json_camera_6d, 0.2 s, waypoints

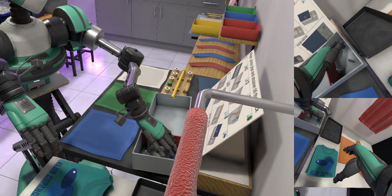R -285 114 634, -5 82 57, 84 35 -43, 96, tips 15 -12 123, 21 106 124, 4 106 125, -13 107 122, -28 104 102. L 9 182 811, -13 81 57, -94 -29 20, 24, tips 58 -101 77, 34 -134 104, 4 -147 108, -18 -118 118, -39 -115 93. Base. Camera 664, 4 -82 -57
{"right": {"position": [-0.285, 0.114, 0.634], "rotation": [0.547, -0.450, 0.706, 0.835, 0.349, -0.425], "gripper": 0.096, "thumb": [0.015, -0.012, 0.123], "index": [0.021, 0.106, 0.124], "middle": [0.004, 0.106, 0.125], "ring": [-0.013, 0.107, 0.122], "little": [-0.028, 0.104, 0.102]}, "left": {"position": [0.009, 0.182, 0.811], "rotation": [-0.327, 0.510, -0.796, -0.937, -0.287, 0.200], "gripper": 0.024, "thumb": [0.058, -0.101, 0.077], "index": [0.034, -0.134, 0.104], "middle": [0.004, -0.147, 0.108], "ring": [-0.018, -0.118, 0.118], "little": [-0.039, -0.115, 0.093]}, "base": [0.000, 0.000, 0.000]}

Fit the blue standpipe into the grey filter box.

{"right": {"position": [-0.284, 0.114, 0.634], "rotation": [0.547, -0.449, 0.706, 0.835, 0.349, -0.425], "gripper": 0.096, "thumb": [0.015, -0.012, 0.123], "index": [0.021, 0.106, 0.124], "middle": [0.004, 0.106, 0.125], "ring": [-0.013, 0.107, 0.122], "little": [-0.028, 0.104, 0.102]}, "left": {"position": [0.016, 0.180, 0.811], "rotation": [-0.313, 0.510, -0.801, -0.944, -0.261, 0.203], "gripper": 0.021, "thumb": [0.057, -0.098, 0.081], "index": [0.031, -0.136, 0.104], "middle": [0.004, -0.126, 0.120], "ring": [-0.016, -0.127, 0.112], "little": [-0.042, -0.120, 0.089]}, "base": [0.000, 0.000, 0.000]}
